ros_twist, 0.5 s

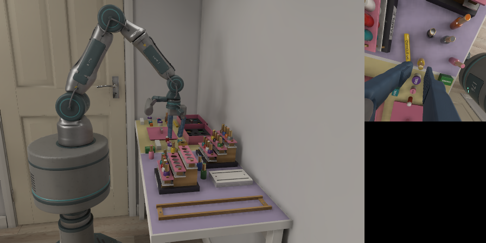R 424 -200 880, -5 1 -100, -93 37 5, 29. Base. Camera -228 -1253 1305, 54 80 -28, 83 -55 3

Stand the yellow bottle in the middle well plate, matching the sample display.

twist: {linear: {x: 0.002, y: 0.002, z: -0.014}, angular: {x: 0.00, y: 0.00, z: 0.00}}
gripper: {position: 0.029}
cmd_vel: {linear: {x: 0.000, y: 0.000}, angular: {z: 0.000}}
